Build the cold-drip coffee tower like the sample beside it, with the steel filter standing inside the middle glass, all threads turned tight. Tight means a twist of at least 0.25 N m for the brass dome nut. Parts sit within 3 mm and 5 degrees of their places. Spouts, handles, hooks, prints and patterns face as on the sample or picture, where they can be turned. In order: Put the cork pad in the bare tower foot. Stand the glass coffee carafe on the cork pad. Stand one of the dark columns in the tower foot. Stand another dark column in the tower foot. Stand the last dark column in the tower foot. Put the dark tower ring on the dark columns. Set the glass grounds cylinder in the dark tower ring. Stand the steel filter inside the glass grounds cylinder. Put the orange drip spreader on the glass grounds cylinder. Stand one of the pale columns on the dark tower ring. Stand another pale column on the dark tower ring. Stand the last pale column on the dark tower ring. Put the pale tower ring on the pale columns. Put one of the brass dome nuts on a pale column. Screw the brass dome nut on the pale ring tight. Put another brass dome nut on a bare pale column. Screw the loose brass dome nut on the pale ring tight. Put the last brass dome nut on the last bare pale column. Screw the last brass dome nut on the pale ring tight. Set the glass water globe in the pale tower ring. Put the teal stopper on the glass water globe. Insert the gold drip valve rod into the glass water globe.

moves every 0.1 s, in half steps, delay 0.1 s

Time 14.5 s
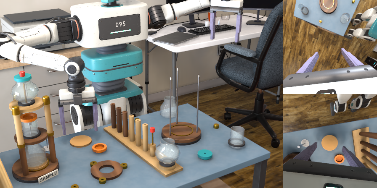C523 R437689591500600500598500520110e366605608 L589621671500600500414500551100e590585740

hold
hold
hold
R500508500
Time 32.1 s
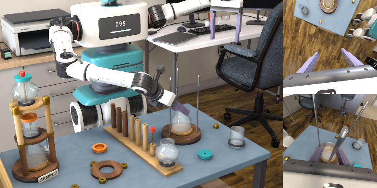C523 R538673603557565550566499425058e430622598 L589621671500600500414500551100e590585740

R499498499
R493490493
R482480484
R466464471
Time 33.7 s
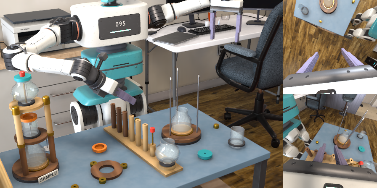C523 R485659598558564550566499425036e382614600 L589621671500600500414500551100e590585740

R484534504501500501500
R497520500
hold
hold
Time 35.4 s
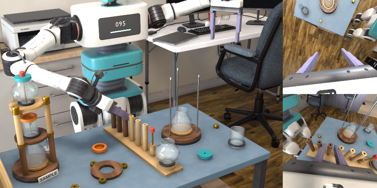C523 R482675598557565551567500425036e380620602 L589621671500600500414500551100e590585740

hold
hold
R500498500
R500488500
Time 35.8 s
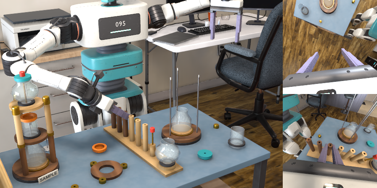C523 R482675599556565551567501425019e380620602 L589621671500600500414500551100e590585740

R500474500
R500456500
R500440500
R501422499e493466499
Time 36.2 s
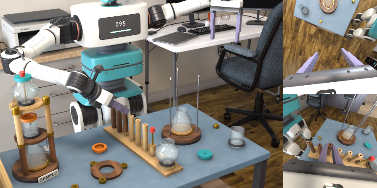C523 R482668599557565551567500425019e379618602 L589621671500600500414500551100e590585740

R504406499
R518400499
R535402496
R548408492
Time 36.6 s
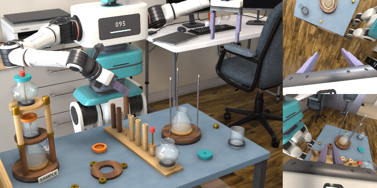C523 R485647598556565551567501425019e380611601 L589621671500600500414500551100e590585740

R557414492
R565418492
R571422489e572458485
R575426488
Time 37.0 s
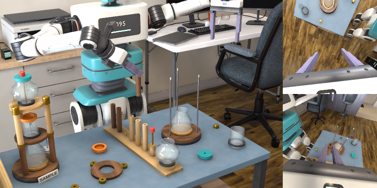C523 R498628596556565551567501426019e393604596 L589621671500600500414500551100e590585740

R576430489
R581434488
R581440488
R571456489
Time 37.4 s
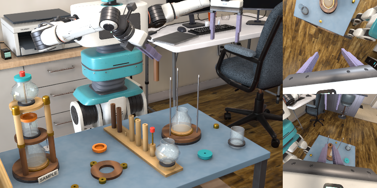C523 R515613594556565552567501426019e413594595 L589621671500600500414500551100e590585740

R558472491
R535494493
R514510497
R503510497
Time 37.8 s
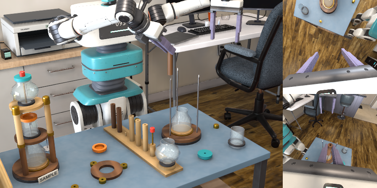C523 R526609592556565551567501426019e429589598 L589621671500600500414500551100e590585740

R499504499
hold
hold
hold
R500504500
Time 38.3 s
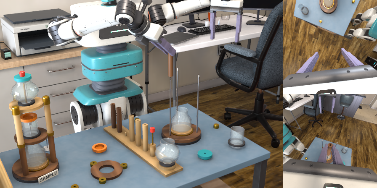C523 R526609592556565551567501425019e429590597 L589621671500600500414500551100e590585740

R501508501
R501510501
R500510500
R500508500
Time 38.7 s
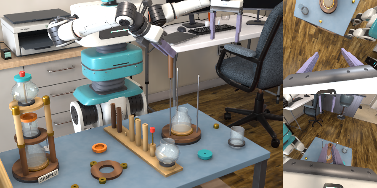C523 R526611592556565551567501425019e428591597 L589621671500600500414500551100e590585740

R500506500
R500504500
hold
hold
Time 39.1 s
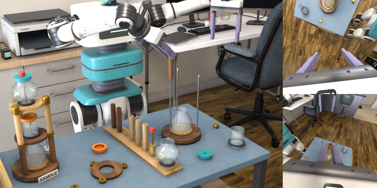C523 R526612592556565551567501425019e428592597 L589621671500600500414500551100e590585740

R500516500
R500534500
R500554500501500499500
R500568500
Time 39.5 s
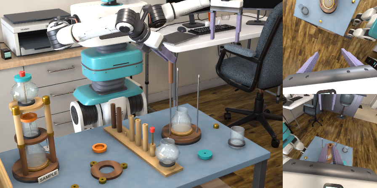C523 R526617592557565551567500425019e427594596 L589621671500600500414500551100e590585740

R500576500
R500576500
R500576500e487532498
R500576500
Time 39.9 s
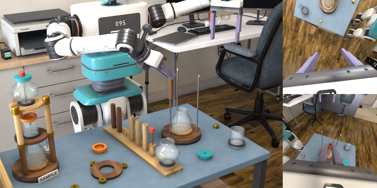C523 R526634592557564551567500425019e424603595 L589621671500600500414500551100e590585740

R500574500
R499574501
R499576501
R500576500
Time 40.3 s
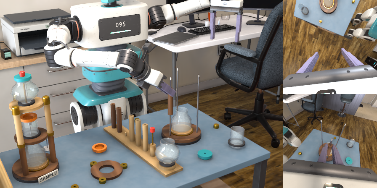C523 R526651592557564551567500425019e422610595 L589621671500600500414500551100e590586740

R500576500
R500572500
R500558500
R500542500
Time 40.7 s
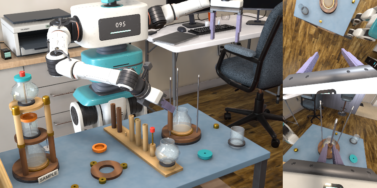C523 R526667592557564551567500425019e422619596 L589621671500600500414500551100e590586740

R500526500
R500514500
R500506500
hold
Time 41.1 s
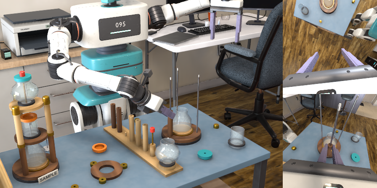C523 R526672592557564551567500425019e423622596 L589621671500600500414500551100e590586740

hold
R500502500500500500515
hold
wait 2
R500498500
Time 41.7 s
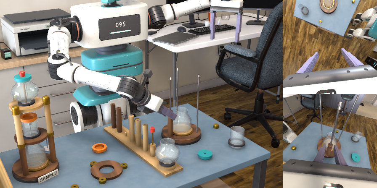C523 R526673592557564551567500425034e423622596 L589621671500600500414500551100e590586740

R500498500
R496494496
R487484487
R476474481
R465466478500498500500
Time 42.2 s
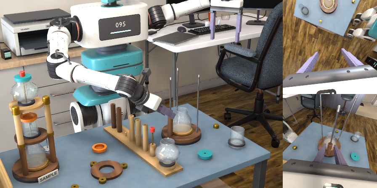C523 R524670591557564551567500426034e422621596 L589621671500600500414500551100e590586740

R448466490500490500503
R425470512500480500500
R408478534500472500500e441486497
R399482546500466500500e442484498
